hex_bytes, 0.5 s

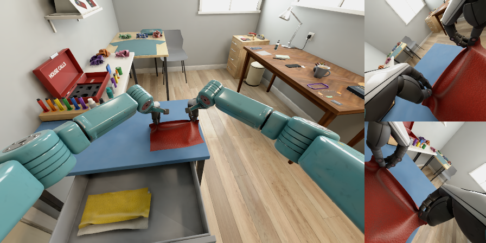R 52 467 537, 1 100 0, -32 0 95, 0, tips 17 42 122, 22 56 125, 5 55 124. L -119 467 515, 0 100 0, -4 0 -100, 0, tips 17 -44 122, 22 -56 125, 4 -53 123. Base. Head -8 42. Camera 1392, 0 67 74, 100 0 0

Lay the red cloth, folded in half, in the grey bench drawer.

821752619800800800FFF80080080080080080080080080080F8C9620800800800FFF800800800800800800800800800800800800800800
